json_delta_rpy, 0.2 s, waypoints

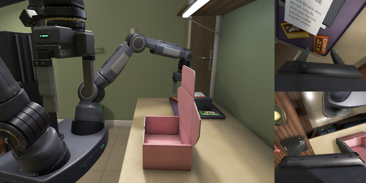R 320 -310 252, 0 0 -100, 0 100 0, 110. L 488 527 75, -10 14 -98, -83 -55 0, 73. Base. Camera 532 -602 341, -27 93 -24, 96 27 -1

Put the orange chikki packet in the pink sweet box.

{"right": {"position": {"x": 0.0, "y": 0.2, "z": 0.1}, "rotation": {"roll": 0.0, "pitch": -0.1, "yaw": 0.0}}, "left": {"position": {"x": -3.2, "y": 2.5, "z": -24.0}}, "base": {"forward": 0.1, "left": -0.1, "turn_left": 0.0}}
